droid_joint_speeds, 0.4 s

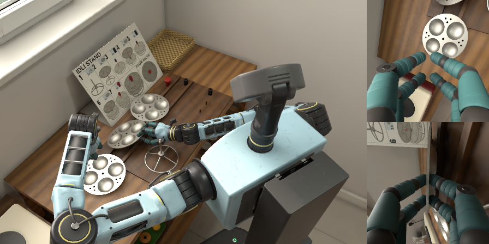R joints 47 14 -82 90 -13 -36 -108, 531 146 77, 71 62 -33, -30 -16 -94, 0, tips 19 -6 130, 19 7 131, -19 6 130, -19 -6 130. L joints 29 108 -21 126 -85 69 -105, 426 386 249, 39 3 -92, -66 -69 -30, 6, tips 19 11 131, 19 -11 131, -19 -11 131, -19 11 131. Torso joints 685. Base. Camera -296 444 1127, 57 -34 -75, -52 -86 0

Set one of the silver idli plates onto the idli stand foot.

[-0.19, 0.01, 0.11, 0.02, -0.46, 0.10, 0.15, 1.00, 0.000, 0.000, 0.000, 0.000, 0.000, 0.000, 0.000, 0.000, 0.000, 0.000, 0.000, 0.000, 0.00, 0.00, 0.00, 0.00, 0.00, 0.00, 0.00, 0.95, 0.000, 0.000, 0.000, 0.000, 0.000, 0.000, 0.000, 0.000, 0.000, 0.000, 0.000, 0.000, 0.000, 0.000, 0.000, 0.000]
